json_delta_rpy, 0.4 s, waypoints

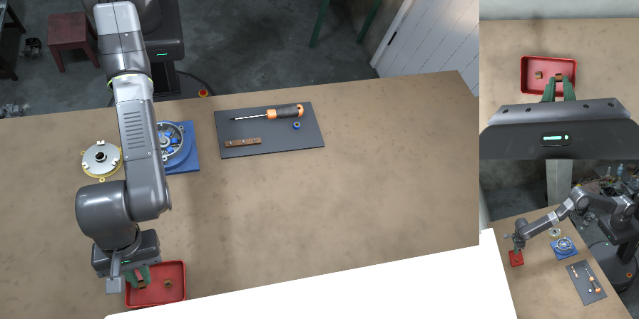R 860 -20 48, 34 3 -94, 9 -100 0, 14. Base. Camera 986 120 750, -46 13 -88, 18 98 6

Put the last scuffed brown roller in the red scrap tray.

{"arm": {"position": {"x": -0.1, "y": -0.4, "z": -22.1}, "grip": 0.08}, "base": {"forward": -0.1, "left": -0.1, "turn_left": 0.0}}
